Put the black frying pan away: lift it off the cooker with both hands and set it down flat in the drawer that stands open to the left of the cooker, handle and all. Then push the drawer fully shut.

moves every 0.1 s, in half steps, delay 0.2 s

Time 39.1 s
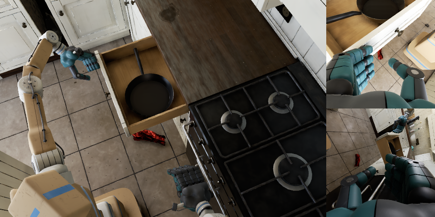C565 R507817318453545576516420557026t500472680i543524684m514524684r486524684l457524684e487837227 L389839470562576478469498405044t500537680i543468683m514468683r486468683l457468683e346774403

L554496516501484499500
L558494517501482499500i500497500
L564494520500478500500
L573494523500476497500
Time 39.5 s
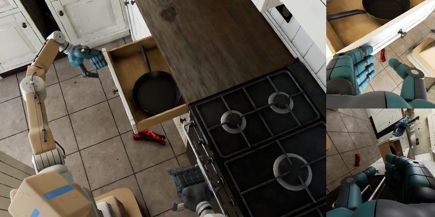C565 R507817318453545576516420557026t500472680i543524684m514524684r486524684l457524684e487837227 L400840475564575484479497402044t500537680i543468683m514468683r486468683l457468683e348775404

L580496527500474497500
L583496530501474499500i500496501
L587494531503472497500i500495501
L587494531501472496500
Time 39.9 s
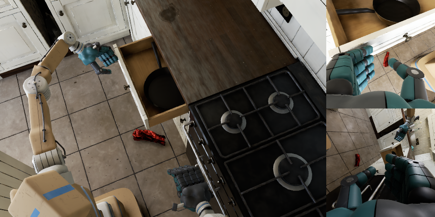C565 R507817318453545576516420557026t500472680i543524684m514524684r486524684l457524684e486837227 L418840482567574495497496400044t500537680i543468683m514468683r486468683l457468683e352778405

L587496531501472496500i500495501
L588496529503472497500i500495501
L587496531503472497500i500494501
L587496531503472497500
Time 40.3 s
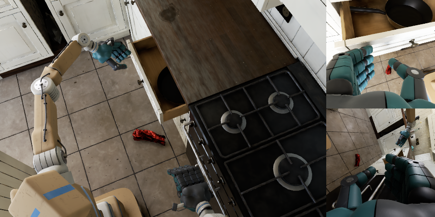C565 R507817318453545576516420557026t500472680i543524684m514524684r486524684l457524684e486837227 L437840490569572509518496402044t500537680i543468683m514468683r486468683l457468683e359784407

L584496528501472496500
L580496527501472496500i500494501
L571496524503472497500
L563496521503474497500
